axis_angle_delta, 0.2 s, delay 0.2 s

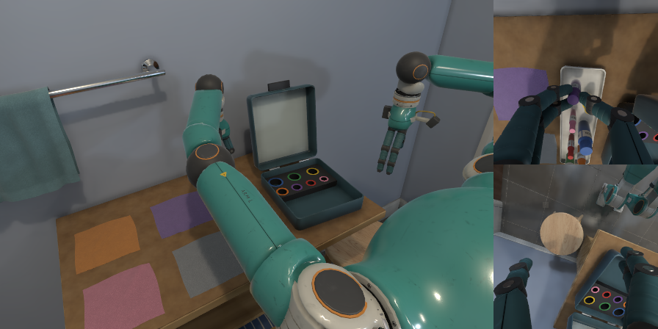R 364 -298 130, 0 1 -100, -34 94 1, 126, tips 0 -75 145, 12 74 146, -12 74 147. L 686 69 87, 1 0 -100, -14 -99 -1, 6, tips 0 12 145, 12 -13 146, -12 -11 146. Camera -40 427 593, 71 -45 -54, -56 -83 -5

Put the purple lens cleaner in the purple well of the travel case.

right position: 0.0 0.0 0.0; thumb: 0.0 0.1 0.0; index: 0.0 0.0 0.0; middle: 0.0 0.0 0.0
left position: -2.3 1.1 4.1; rotation: -0.31 0.92 0.26 0.1; gripper: 0.0; thumb: 0.0 -0.7 -0.3; index: 0.0 0.7 -0.3; middle: 0.0 0.5 -0.2
